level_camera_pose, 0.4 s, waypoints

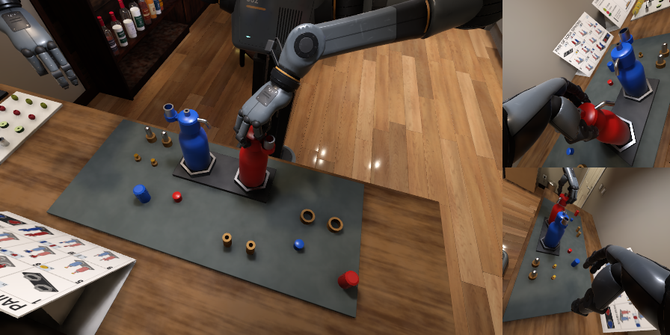R -445 396 528, 0 100 0, 68 0 -73, 68, tips 17 4 123, 27 89 125, 6 89 124, -13 40 67. L 27 464 409, 1 100 -1, 76 0 65, 44, tips 17 -16 124, 26 -76 125, 6 -77 125, -13 -42 57. Base. Camera 704, 3 83 55, 100 -4 0
R389599382500600500568500427068t500500500i500500500m500500500r500500500 L507616352501600499576500565044t500500500i500500500m500500500r500500500 B500500500

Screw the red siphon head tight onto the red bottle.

R389599382500600500568500427067r500500501 L507616352500600499600500504030t502470493i499515497m500516496
